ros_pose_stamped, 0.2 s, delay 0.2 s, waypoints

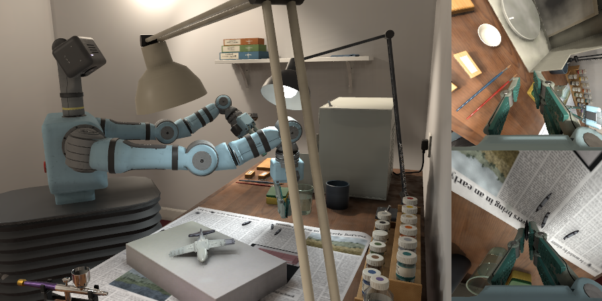R 549 -331 48, 1 8 -100, -97 24 1, 6. L 663 43 136, 47 -56 -69, 9 -75 66, 25. Camera 23 -1297 462, 34 92 -22, 94 -35 -3
right_pose: {position: {x: 0.5490, y: -0.3309, z: 0.0475}, orientation: {x: -0.614, y: 0.788, z: 0.029, w: 0.029}}
right_gripper: {position: 0.0063}
left_pose: {position: {x: 0.6630, y: 0.0434, z: 0.1364}, orientation: {x: 0.910, y: 0.124, z: 0.210, w: 0.334}}
left_gripper: {position: 0.0251}

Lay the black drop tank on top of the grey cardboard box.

right_pose: {position: {x: 0.5492, y: -0.3470, z: 0.0512}, orientation: {x: -0.613, y: 0.789, z: 0.022, w: 0.030}}
right_gripper: {position: 0.0000}
left_pose: {position: {x: 0.6629, y: 0.0436, z: 0.1367}, orientation: {x: 0.910, y: 0.124, z: 0.210, w: 0.334}}
